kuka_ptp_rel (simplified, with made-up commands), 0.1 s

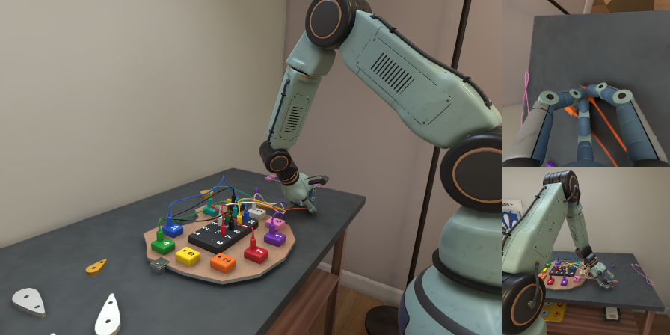R joints 13 35 114 -63 45 -31, 354 -264 776, -19 -64 -75, 21 72 -67, 3, tips 0 -7 143, 11 2 144, -10 1 144. Torso joints 189. Base. Camera 34 569 1143, 53 -80 -27, -83 -56 3

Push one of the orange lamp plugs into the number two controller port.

PTP_REL {A1 0.14, A2 -1.76, A3 0.42, A4 1.06, A5 0.56, A6 -1.69}
GRIP(26.7)
SET_index({index_x -1.3, index_y -0.1, index_z -0.3})
SET_middle({middle_x 1.1, middle_y -1.2, middle_z -1.2})
